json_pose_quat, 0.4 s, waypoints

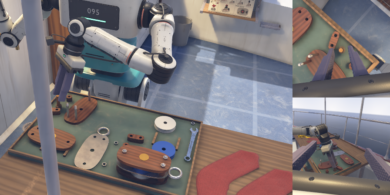R 252 -279 332, 60 80 -7, 79 -60 -7, 128. L 401 -28 70, 26 -22 -94, -64 -76 0, 36. Base. Camera 1278 471 770, -80 -17 -58, -26 96 8
{"right": {"position": [0.252, -0.279, 0.332], "rotation": [0.327, -0.666, -0.302, -0.598], "gripper": 0.128}, "left": {"position": [0.401, -0.028, 0.070], "rotation": [0.059, 0.925, -0.338, 0.161], "gripper": 0.036}, "base": [0.000, 0.000, 0.000]}

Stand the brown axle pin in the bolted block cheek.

{"left": {"position": [0.406, -0.032, 0.056], "rotation": [0.060, 0.925, -0.338, 0.162]}}
